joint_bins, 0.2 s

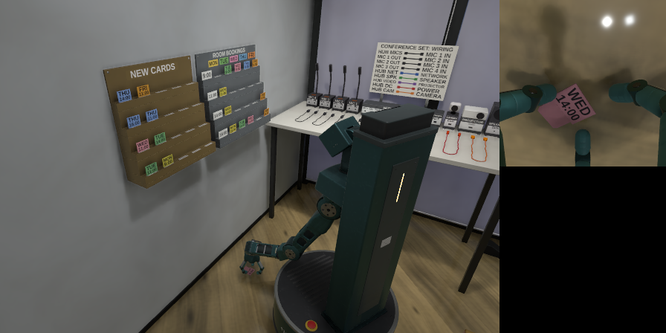R joints -29 20 52 -42 -58 -100, 477 152 20, 0 0 -100, -84 54 0, 63, tips 0 -40 146, 34 20 146, -34 20 146. Torso joints 39. Base. Camera -640 770 1367, 78 -42 -46, -48 -88 -1

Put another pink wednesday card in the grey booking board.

128 128 128 128 128 129 108 128 128 128 128 128 128 128 128 128 128 128 128 128
